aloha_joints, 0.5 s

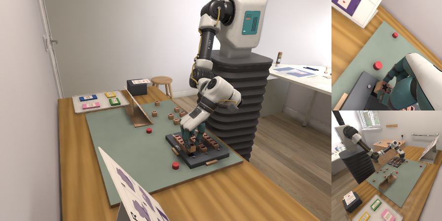R joints 18 16 82 -21 -91 74, 463 -444 80, 0 0 -100, 17 -99 0, 10, tips 15 29 124, 15 61 125, 7 45 62, -10 43 56, -22 42 51. Torso joints 436. Base. Camera 1063 -714 534, -86 25 -44, 27 96 2
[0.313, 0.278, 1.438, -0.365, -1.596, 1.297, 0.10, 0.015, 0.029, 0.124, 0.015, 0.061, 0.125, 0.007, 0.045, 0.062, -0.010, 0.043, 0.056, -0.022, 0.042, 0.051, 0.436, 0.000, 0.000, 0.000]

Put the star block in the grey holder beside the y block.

[0.308, 0.270, 1.413, -0.372, -1.569, 1.311, 0.00, 0.016, 0.042, 0.121, 0.018, 0.047, 0.121, 0.007, 0.045, 0.062, -0.010, 0.044, 0.055, -0.021, 0.041, 0.052, 0.436, 0.000, 0.000, 0.000]
